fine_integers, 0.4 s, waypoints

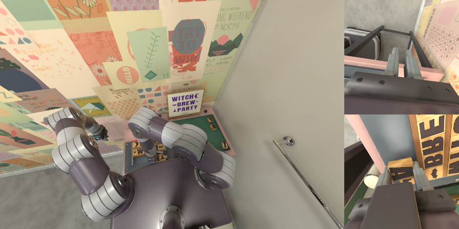R 258 68 70, 0 0 -100, 99 -11 0, 49. L 468 409 84, 0 0 -100, 100 0 0, 17. Base. Head -12 54. Camera 14 -11 903, 57 -12 -81, -20 -98 0
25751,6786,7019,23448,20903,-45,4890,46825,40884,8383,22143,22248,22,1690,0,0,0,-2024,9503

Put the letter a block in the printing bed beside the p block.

25691,9280,7052,22236,22237,51,3889,46822,40859,8389,22153,22258,31,1690,5,4,-1,-2021,9503
